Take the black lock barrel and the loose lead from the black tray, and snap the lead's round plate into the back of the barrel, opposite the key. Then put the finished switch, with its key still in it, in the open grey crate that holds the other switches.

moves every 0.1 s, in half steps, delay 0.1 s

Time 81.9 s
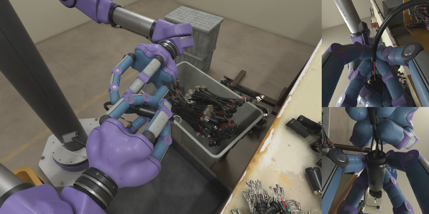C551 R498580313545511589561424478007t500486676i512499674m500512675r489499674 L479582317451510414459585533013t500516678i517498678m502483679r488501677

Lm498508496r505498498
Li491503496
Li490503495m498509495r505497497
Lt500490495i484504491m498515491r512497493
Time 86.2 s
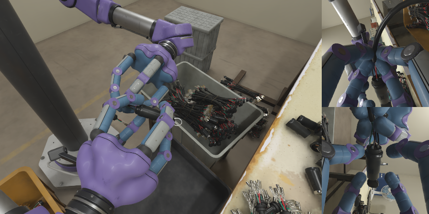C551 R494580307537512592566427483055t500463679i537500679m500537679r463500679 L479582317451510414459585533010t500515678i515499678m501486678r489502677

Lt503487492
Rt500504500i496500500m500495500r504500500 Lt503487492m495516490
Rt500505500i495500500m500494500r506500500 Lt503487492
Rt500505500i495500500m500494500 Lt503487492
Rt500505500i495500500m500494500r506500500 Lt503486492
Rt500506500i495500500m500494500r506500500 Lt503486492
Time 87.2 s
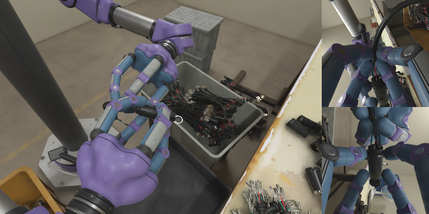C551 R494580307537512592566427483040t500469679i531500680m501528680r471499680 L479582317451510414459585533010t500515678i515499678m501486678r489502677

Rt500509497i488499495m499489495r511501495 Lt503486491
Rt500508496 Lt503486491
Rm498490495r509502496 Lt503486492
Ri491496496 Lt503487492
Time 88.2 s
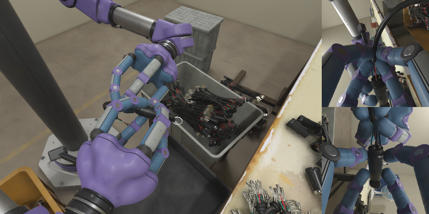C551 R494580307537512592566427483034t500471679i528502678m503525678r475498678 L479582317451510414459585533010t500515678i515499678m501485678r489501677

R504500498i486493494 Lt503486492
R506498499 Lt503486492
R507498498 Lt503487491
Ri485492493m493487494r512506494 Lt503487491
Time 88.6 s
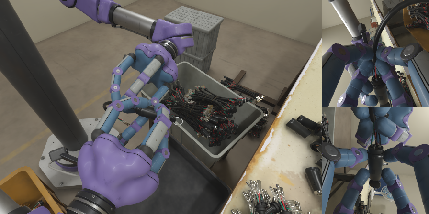C551 R495580307537512592567427483034t500471679i528501678m503524678r475497678 L479582317451510414459585533010t500515678i515499678m501485678r488501677

Lt503487492
Rm493488494r512508494 Lt503487492r513490492
Lt503487492
Rt500510495i487493494m496490495r510504495 Lt503485492i479512486m495518489r514489492
R500498500t500504498i494497498m497496498r504503498 Lt503483490i475512483m495521486r517489489
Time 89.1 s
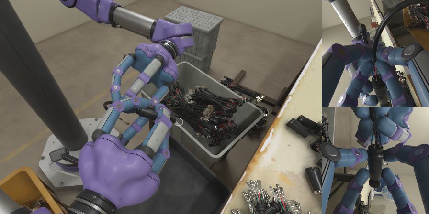C551 R495580307537512592567427483033t500471679i528501678m503524678r475497678 L479582317451510413459585533010t500515677i515499677m501485678r488501677

R497498500t500499500i501500500m500501500r499500500 Lt503483489m495522486r518489489
R497498500t500497500i503500500m500503500r497500500 Lt503483489
Rt500496500i505500500m499504500r495500500 L500500500t503483489
R492498478t500486500i514499500m498518500r484502501 L506500515501500498500t503483489r517489489
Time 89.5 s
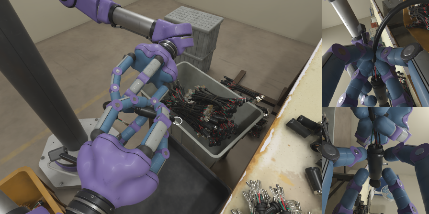C551 R495580307537512592566427483040t500468679i531502679m503527678r472496678 L479582317451510414459585533009t500515678i515499678m501485678r489501677

R478494450t500485499i512499500m497517500r485503501 L514500534t503483489i475513483
R457492438t500491500m498512501 L524500560504500495500t503483489r517488489
R434492445t500499500i503499500 L535502586508500493500t503483489
R425492459 L538508604510500490500t503483489
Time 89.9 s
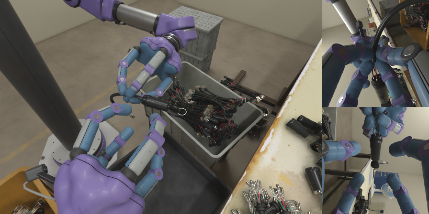C551 R486578295537512592566427483068t500455679i543501679m501542679r458499679 L484582330452515414462585536009t500515678i515499678m501485678r489501677

R429492470t500502500r499501500 L537516608514502488500t503483489
R455496483 L536526610520502485500t503483489
R482500494m499500500 L534534608523502480500t504483489i475514482
L533538607524502479500t504483489
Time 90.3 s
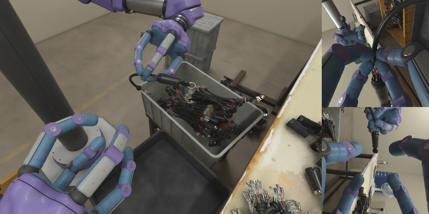C551 R476577291537512592566427483066t500457679i543500679m500543679r457500679 L492588353454533417472583548009t500515678i515499678m501485678r489501677

L533538607524502479500t504483489r516487489
L531540606524502479500t504483489
L533540607524500479500t504483489
L531542606527500478500t504483489m494522486
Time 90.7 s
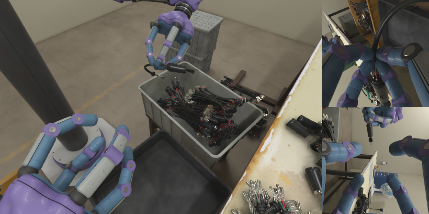C551 R476577291537512592566427482066t500457679i543500679m500543679r457500679 L499598377461554426485576563009t500515678i515499677m501485678r489501677

L530544605529502477500t504483489
L527552598531502473500t504483489
L525564591533500470500t504483489
L523576581538500468500t504483489
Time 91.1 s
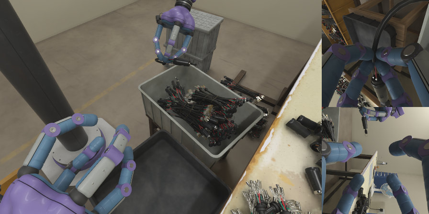C551 R476577291537512592566427483066t500457679i543500679m500543679r457500679 L505610399473576441499561579009t500515678i515499677m501485678r489501677

L518584570542502467500t504483489
L514590560544500463500t504483489
L512592553542500462500t504483489i475514483
L512592550541500464500t504483489
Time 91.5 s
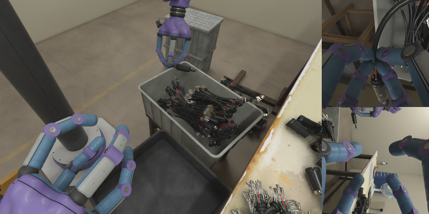C551 R476577291537512592566427483066t500457679i543500679m500543679r457500679 L510630414494594468512533594009t500515678i515499677m501485678r489501677

L510592549541500464500t504483489
L508598545537500466500t504483489
L508606539535500469500t504483489
L505608527527500475500t504483489
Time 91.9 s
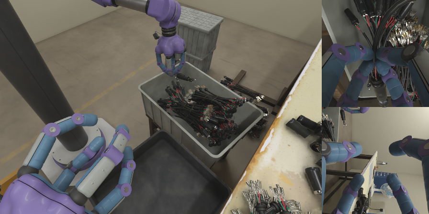C551 R476577291537512592566427483066t500457679i543500679m500543679r457500679 L513651426516599494517503599009t500515678i515499677m501485678r489501677

L501602511515500484500t504483489
L499590504507500491500t504483489
L498572499t504483489m493522486
L498554496t504483489
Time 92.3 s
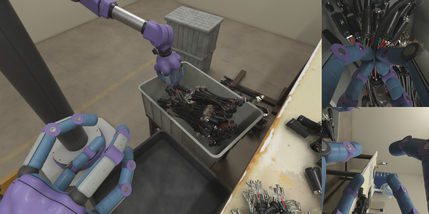C551 R476577291537512592566427483066t500457679i543500679m500543679r457500679 L514671428522597502517494598009t500515678i515499677m501485678r489501677

L500542497t504483489
L497528498t504483489
L498512496t504483489
Lt504483489
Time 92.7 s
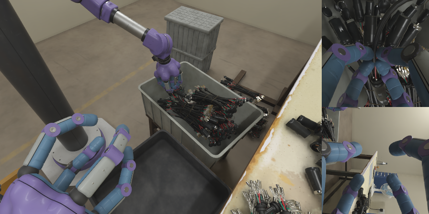C551 R476577291537512592566427483066t500457679i543500679m500543679r457500679 L514677428523597501517494598009t500515678i515499677m501485678r489501677

L500500500t504483489
Lt504483489
L500502500503500502500t504483489
L501504498505500507500t504483489
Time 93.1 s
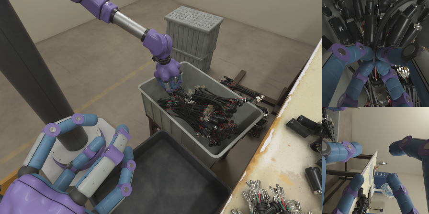C551 R476577291537512592566427483066t500457679i543500679m500543679r457500679 L514677428522597502517494598009t500515678i515499677m501485678r489501677

L502506497508498509500t504483489
L501506498510498510500t504483489
L501506498508500506500t504483489
Lt504483489
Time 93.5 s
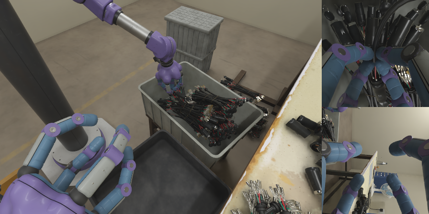C551 R476577291537512592566427483066t500457679i543500679m500543679r457500679 L514679428516598508517489598009t500515678i515499677m501485678r489501677

L500500500502500501500t504483489
Lt504483489
Lt504483489
Lt504483489
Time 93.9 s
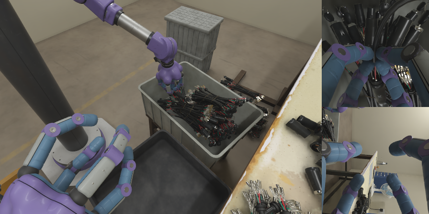C551 R476577291537512592566427483066t500457679i543500679m500543679r457500679 L514679428516598509517488598009t500515678i515499677m501485678r489501677

Lt502491495i487504493m496511494r509496495
Lt500499500i499500500m500501500r501500500
Lt500502500i502500500m500498500r498500500
Lt500504500i504501500m500496500r496499500
Lt500510500i509502500m499490500r487499500
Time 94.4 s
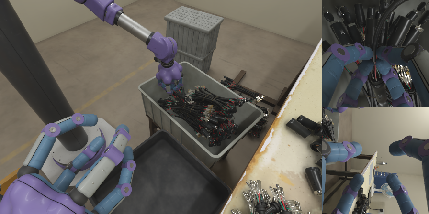C551 R476577291537512592566427483066t500457679i543500679m500543679r457500679 L514679428516598509517488598014t500517678i517498678m502483678r487502678

Lt500511500i511502500m498489500r484498500
Lt500507500i507501500r489499501
Li503501501m499497501r493499502
Lr496499503
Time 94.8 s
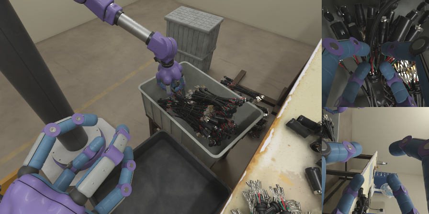C551 R476577291537512592566427483066t500457679i543500679m500543679r457500679 L514679428516598509517488598034t500527678i527500678m500473678r475500677

hold
L498492499r496500502
L497476498t500499501
L494456498r499500500
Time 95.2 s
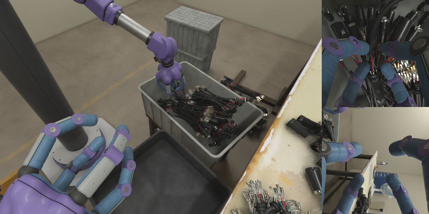C551 R476577291537512592566427483066t500457679i543500679m500543679r457500679 L514677428516598509517488598034t500527678i527500679m500473679r472500679

L491438498r502500500
L492424501499498502500r502500499
L491414505
L489408507500498503500
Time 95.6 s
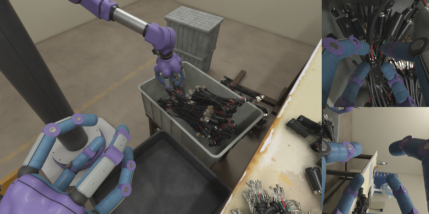C551 R476577291537512592566427483066t500457679i543500679m500543679r457500679 L512663427516598508516489598033t500526679i527500679m500473679r473500679

L485408506
L482410506
L478412508
L479422507502502501500
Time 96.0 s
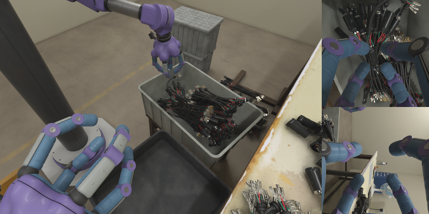C551 R476577291537512592566427483066t500457679i543500679m500543679r457500679 L508643429516598508516489598033t500526679i527500679m500473679r473500679

L483440505
L490464503502502501500
L496486502
hold
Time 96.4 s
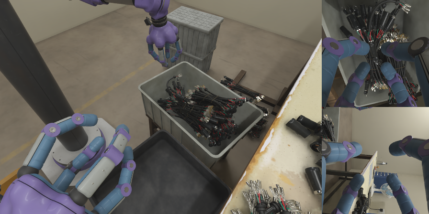C551 R476577291537512592566427483066t500457679i543500679m500543679r457500679 L505631430516598509517488598033t500526679i527500679m500473679r473500679

hold
hold
hold
hold
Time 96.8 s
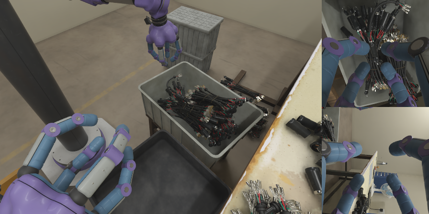C551 R476577291537512592566427483066t500457679i543500679m500543679r457500679 L505631430516598509517488598033t500526679i527500679m500473679r473500679

hold
hold
hold
hold
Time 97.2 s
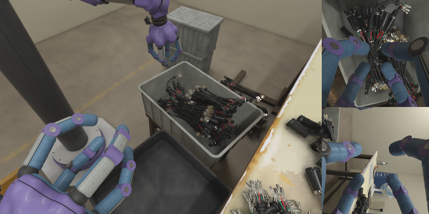C551 R476577291537512592566427483066t500457679i543500679m500543679r457500679 L505631430516598509517488598033t500526679i527500679m500473679r473500679

hold
hold
hold
hold
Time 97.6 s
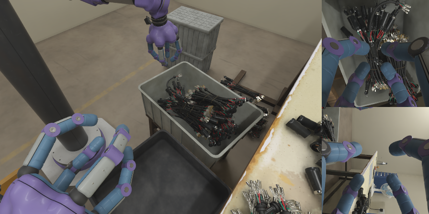C551 R476577291537512592566427483066t500457679i543500679m500543679r457500679 L505631430516598509517488598033t500526679i527500679m500473679r473500679

done
